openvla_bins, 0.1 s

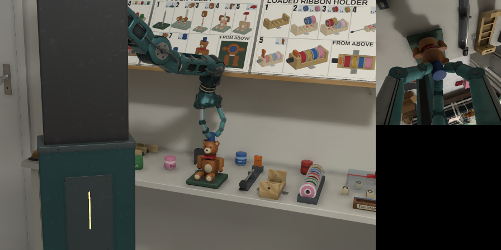R 83 30 1795, 12 99 -1, 46 -7 -89, 25, tips 0 -21 152, 18 10 153, -18 11 153. Base. Camera 641, 2 -97 -24

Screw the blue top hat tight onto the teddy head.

128 128 128 128 128 128 49 128 128 128 129 129 128 127 129 128 128 128 128
